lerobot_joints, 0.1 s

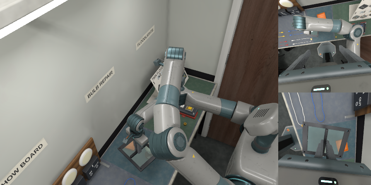R joints 91 0 -80 79 89 -99 6, 604 111 183, 1 0 -100, 95 -30 1, 12. L joints 140 12 -92 80 -43 105 -106, 461 -5 547, 0 0 -100, 0 -100 0, 128. Torso joints 657. Base. Camera 208 673 1329, 38 -60 -71, -87 -49 -6
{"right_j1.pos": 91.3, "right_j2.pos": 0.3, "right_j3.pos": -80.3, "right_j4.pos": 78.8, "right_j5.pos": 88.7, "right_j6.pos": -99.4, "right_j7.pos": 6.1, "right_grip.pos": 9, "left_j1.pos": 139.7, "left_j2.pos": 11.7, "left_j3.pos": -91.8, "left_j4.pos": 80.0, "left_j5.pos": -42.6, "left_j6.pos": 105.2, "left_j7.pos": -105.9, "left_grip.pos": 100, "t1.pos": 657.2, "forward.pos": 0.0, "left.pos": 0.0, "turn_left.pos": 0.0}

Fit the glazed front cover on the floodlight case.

{"right_j1.pos": 90.0, "right_j2.pos": 12.6, "right_j3.pos": -79.4, "right_j4.pos": 92.9, "right_j5.pos": 90.3, "right_j6.pos": -100.3, "right_j7.pos": 18.5, "right_grip.pos": 0, "left_j1.pos": 139.5, "left_j2.pos": 12.0, "left_j3.pos": -91.8, "left_j4.pos": 80.9, "left_j5.pos": -42.7, "left_j6.pos": 104.7, "left_j7.pos": -105.5, "left_grip.pos": 100, "t1.pos": 661.5, "forward.pos": 0.0, "left.pos": -0.1, "turn_left.pos": 0.0}
